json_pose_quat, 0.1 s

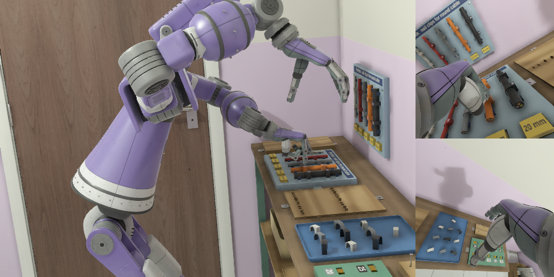R 422 -414 360, 0 0 -100, 96 -29 0, 96, tips 15 -12 123, 21 106 124, 4 106 125, -13 107 122. L 483 142 38, 33 -9 -94, -94 -1 -33, 0, tips 21 -44 80, 17 -48 125, 7 -43 74, -10 -40 66. Base. Camera 154 -1756 626, 1 97 -25, 100 -3 -8
{"right": {"position": [0.422, -0.414, 0.360], "rotation": [0.000, -0.804, -0.595, -0.002], "gripper": 0.096, "thumb": [0.015, -0.012, 0.123], "index": [0.021, 0.106, 0.124], "middle": [0.004, 0.106, 0.125], "ring": [-0.013, 0.107, 0.122]}, "left": {"position": [0.483, 0.142, 0.038], "rotation": [0.087, -0.695, 0.698, -0.150], "gripper": 0.000, "thumb": [0.021, -0.044, 0.080], "index": [0.017, -0.048, 0.125], "middle": [0.007, -0.043, 0.074], "ring": [-0.010, -0.040, 0.066]}, "base": [0.000, 0.000, 0.000]}

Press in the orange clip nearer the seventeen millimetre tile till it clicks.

{"right": {"position": [0.422, -0.414, 0.359]}, "left": {"position": [0.479, 0.144, 0.027], "rotation": [0.086, -0.695, 0.699, -0.148], "index": [0.017, -0.048, 0.124]}}
